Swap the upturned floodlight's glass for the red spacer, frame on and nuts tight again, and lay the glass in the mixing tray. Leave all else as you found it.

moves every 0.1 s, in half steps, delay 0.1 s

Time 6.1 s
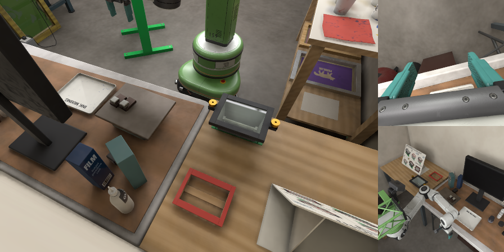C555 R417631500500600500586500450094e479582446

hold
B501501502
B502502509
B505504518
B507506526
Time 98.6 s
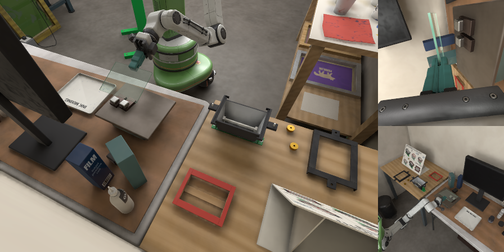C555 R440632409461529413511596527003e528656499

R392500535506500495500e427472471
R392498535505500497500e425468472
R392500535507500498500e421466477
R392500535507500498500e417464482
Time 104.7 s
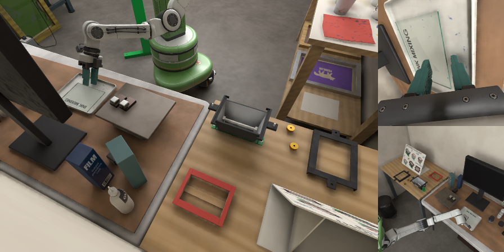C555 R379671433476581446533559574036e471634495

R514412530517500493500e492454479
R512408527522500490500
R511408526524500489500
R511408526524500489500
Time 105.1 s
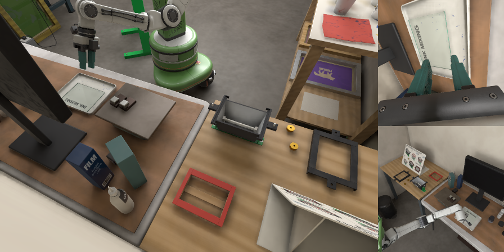C555 R382652439479587454535550579036e471626490

R511414524524500489500
R508444515515500492500
hold
hold
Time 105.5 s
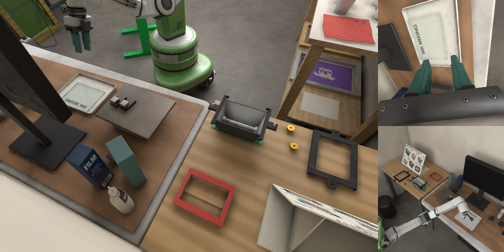C555 R384635444486594468538535586036e465612489

R500500500
hold
hold
hold
R498500499
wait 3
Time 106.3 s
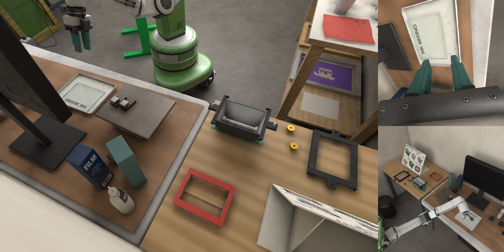C555 R384635444486594468538535586036e465612489

Re506490494
Re512480487
Re519468481
Re519464481
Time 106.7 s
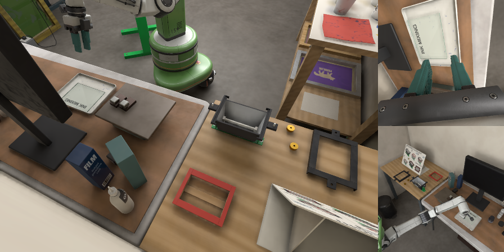C555 R384635444486594468538535586036e466610488

Re516462482
Re516460484
Re515460486
Re512462489
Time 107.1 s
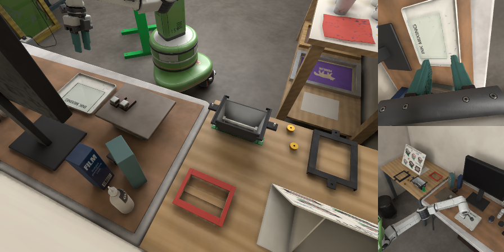C555 R384635444486594468538535586036e470602484

Re511462491
Re506460494
Re506458494
hold
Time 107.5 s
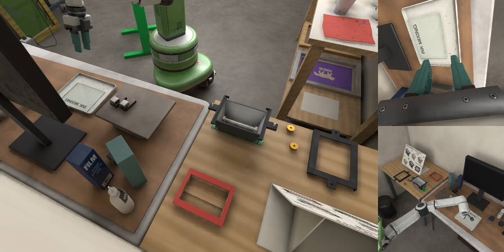C555 R384635444486594468538535586036e472594482

hold
R499500502
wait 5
B502501499
B506502498
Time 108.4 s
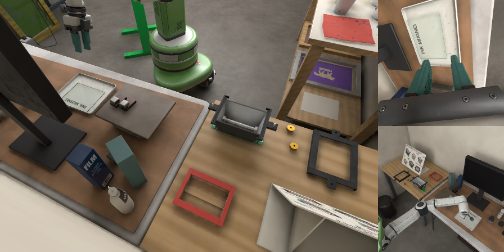C555 R384635444486594468538535586036e472591482

B510502498
B513503497
B516504496
B520505495
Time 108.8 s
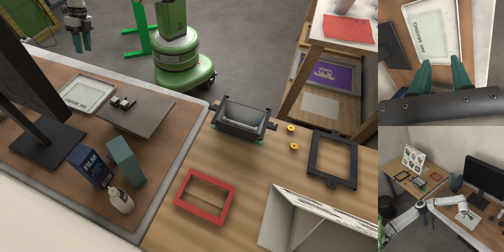C555 R386635442486594468539535585036e474591479

B523506494
B526507493
B529508493
B532508492
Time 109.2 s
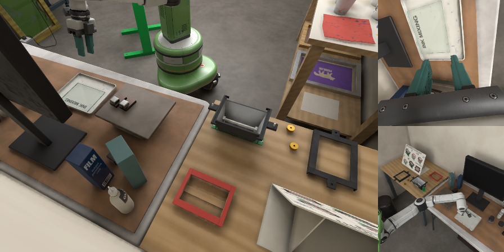C555 R390635437485594469540535585036e479591472

B534509492
B536510491
B538510490
B540510490
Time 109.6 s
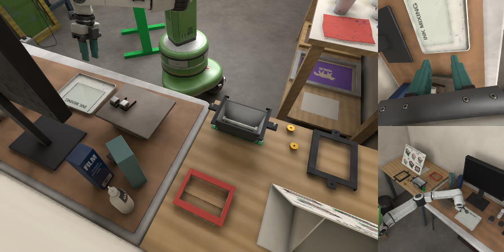C555 R397635429485594469542535584036e487591462

B542511490
B544511489
B545511488
B546512488
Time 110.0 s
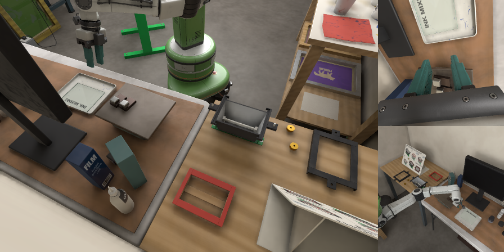C555 R405635419484594470545535582036e495591449

B546512489
B547512489
B547512488
B547512488
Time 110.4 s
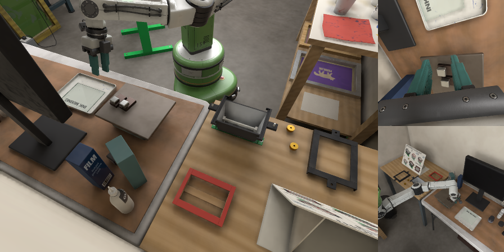C555 R413635407483594470548535581036e504591434

B546512489
B545512489
B544511488
B543511489
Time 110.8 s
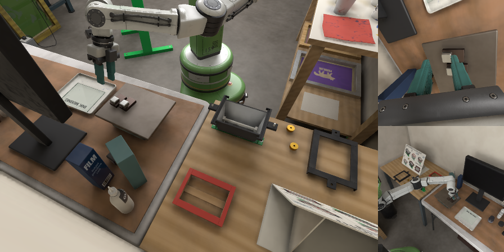C555 R421635395481594471551535579036e513591419

B542511490
B540511490
B538510490
B536509491
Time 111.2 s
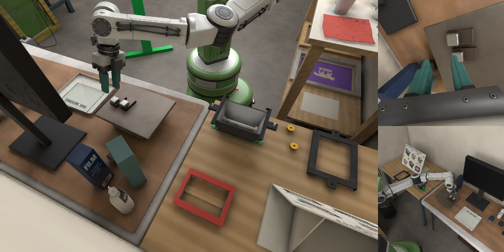C555 R427635384480594472553535577036e520591405

B534508492
B531508492
B528508493
B525507494
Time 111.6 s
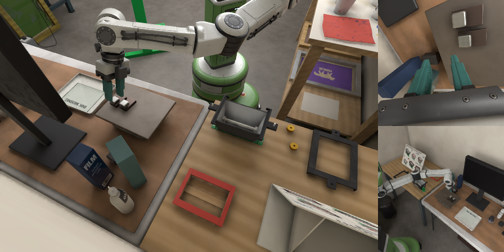C555 R432635375480594472555535576036e526591394

B523505494
B519505495
B516504496
B512503497
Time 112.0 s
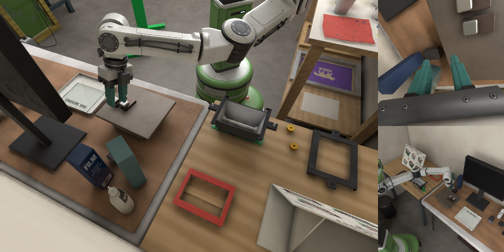C555 R435635369479594472557534575036e530591386

B509502498
B505502499
hold
hold
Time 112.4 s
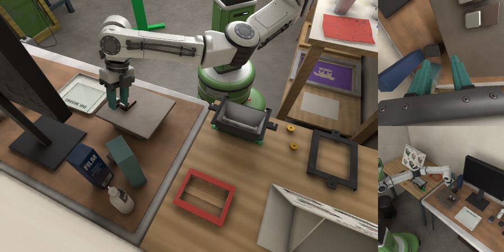C555 R437635367479594473557535574036e531591383

hold
hold
R537506476496536486500
R574514450491574474500
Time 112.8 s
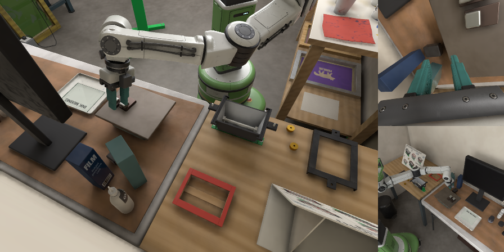C555 R437635367479594473560534573036e531591383

R594518435493590470500
R593518439493590470500e579508449
R593518439494590473500e577500455
R593518439496592474500
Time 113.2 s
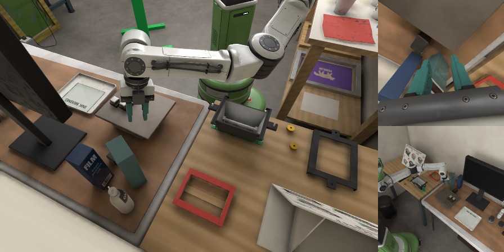C555 R456639354484596479596521519036e546593372

R593516439496594474500
R592516441497594476500
R592518441498594479500
R590518440500594481500e563502480
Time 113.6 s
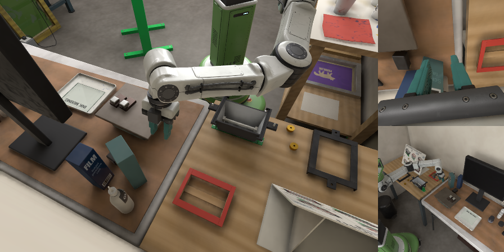C555 R476643341489598486588503453036e561595365

R590516440500594481500e562494484
R591516438501594484500
R590518440503594484500
R587516444504596487500
